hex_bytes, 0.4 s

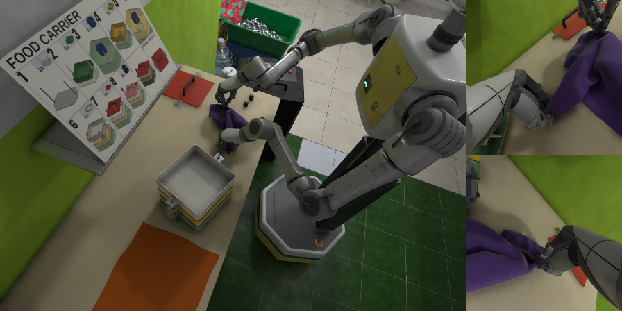R 92 950 915, -2 100 -1, -99 -2 -13, 0, tips 18 46 134, 27 56 136, 6 63 133, -11 53 131. L 109 981 683, -1 100 0, 96 0 -29, 20, tips 14 -26 135, 25 -62 136, 7 -62 135, -11 -66 131. Base. Camera 1817, 11 83 54, 99 -14 0

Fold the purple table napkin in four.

800800800800800800FFF800800800800800800800800800800800800800800800800800800FDA80F7A68018028677F880084F80280083F801800800800
